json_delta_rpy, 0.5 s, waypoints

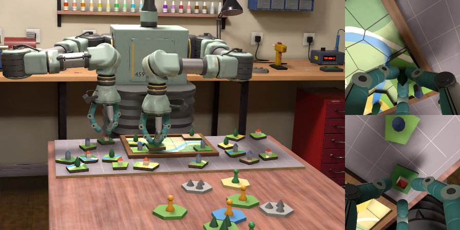R 322 -188 808, 0 0 -100, -98 -18 0, 33, tips 0 -25 146, 21 12 146, -21 12 146. L 462 -47 805, 0 0 -100, 100 -1 0, 11, tips 0 13 146, 12 -7 146, -13 -6 146. Base. Camera 2166 -373 1299, -95 21 -23, 21 98 3

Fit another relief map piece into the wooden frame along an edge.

{"right": {"position": {"x": 0.5, "y": -0.1, "z": -22.1}, "rotation": {"roll": -0.5, "pitch": 0.0, "yaw": 0.0}, "grip": 0.15, "thumb": {"thumb_x": 0.0, "thumb_y": 5.4, "thumb_z": -1.4}, "index": {"index_x": -8.0, "index_y": -4.4, "index_z": -2.5}, "middle": {"middle_x": 6.9, "middle_y": -4.6, "middle_z": -2.5}}, "left": {"position": {"x": 0.4, "y": -1.1, "z": -15.9}, "rotation": {"roll": 0.4, "pitch": -0.3, "yaw": -0.4}, "grip": 0.00, "thumb": {"thumb_x": 0.0, "thumb_y": -6.5, "thumb_z": -3.3}, "index": {"index_x": -6.7, "index_y": 4.2, "index_z": -3.3}, "middle": {"middle_x": 7.6, "middle_y": 6.3, "middle_z": -4.1}}, "base": {"forward": -0.1, "left": 0.1, "turn_left": 0.0}}
